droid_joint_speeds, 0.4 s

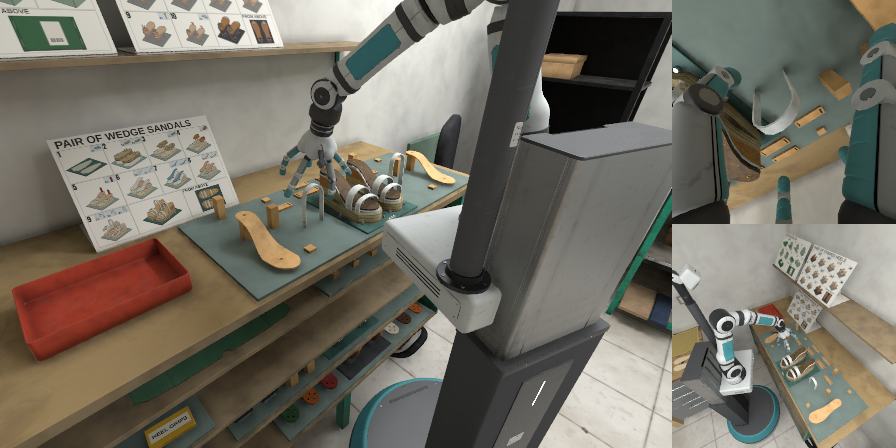R joints -37 7 123 -7 35 20, 459 279 152, 26 11 -96, 90 35 28, 146, tips 0 -81 147, 111 -36 131, 48 65 147, -48 65 147, -112 -36 130. Torso joints 706. Base. Camera -402 577 543, 79 -35 -51, -39 -92 2

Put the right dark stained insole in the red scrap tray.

[0.12, -0.10, -0.16, 0.13, 0.28, -0.73, 0.26, 0.000, 0.019, 0.000, 0.000, 0.000, 0.000, -0.022, -0.028, 0.000, 0.022, -0.028, 0.000, 0.000, 0.000, 0.000, 0.000, 0.000, 0.000, 0.000]
